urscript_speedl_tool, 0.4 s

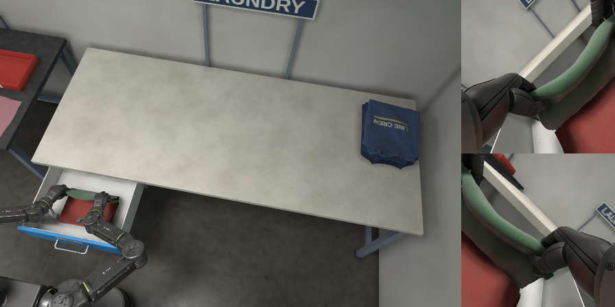R -610 1710 605, 0 90 44, 0 -44 90, 3, tips 18 33 104, 17 49 106, 3 47 105, -11 42 102, -23 43 92. L -801 1711 639, 16 90 41, -32 44 -84, 0, tips 20 -37 103, 19 -52 107, 3 -44 104, -11 -41 103, -23 -42 92. Base. Camera 2467, 2 89 45, 100 -2 0

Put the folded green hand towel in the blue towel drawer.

speedl(in_tool([0.008, -0.054, 0.004, 0.17, 0.00, 0.00]), a=5) # right
rq_move(255) # right
set_thumb([0.000, 0.000, 0.000]) # right
set_index([0.000, 0.000, 0.000]) # right
set_middle([0.000, 0.000, 0.000]) # right
set_ring([0.000, 0.000, 0.000]) # right
set_little([0.000, 0.000, 0.000]) # right
speedl(in_tool([0.008, 0.052, 0.002, -0.18, -0.01, 0.00]), a=5) # left
rq_move(255) # left
set_thumb([0.000, 0.000, 0.000]) # left
set_index([0.000, 0.000, 0.000]) # left
set_middle([0.000, 0.000, 0.000]) # left
set_ring([0.000, 0.000, 0.000]) # left
set_little([0.000, 0.000, 0.000]) # left
set_base([0.000, 0.000, 0.000])
